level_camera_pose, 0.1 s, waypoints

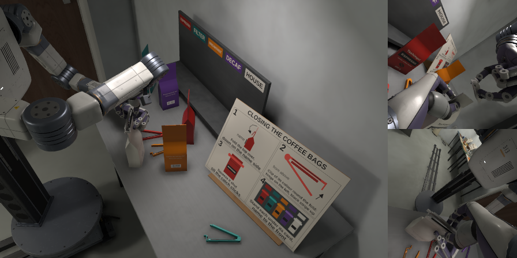R -214 666 736, 1 98 19, -100 2 -4, 15, tips 15 30 125, 24 60 126, 6 58 126, -10 42 58, -21 41 53. L -206 740 744, -3 -9 -100, -100 0 3, 0, tips 16 -32 124, 18 -47 124, 6 -45 66, -10 -42 59, -22 -41 53. Base. Camera 891, 1 71 71, 100 -1 0
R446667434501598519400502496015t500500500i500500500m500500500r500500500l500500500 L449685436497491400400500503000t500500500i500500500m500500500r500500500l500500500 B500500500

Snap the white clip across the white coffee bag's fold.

R446668434498598519400499495000t502508498i499496499m500496499 Lt499496498i500505498
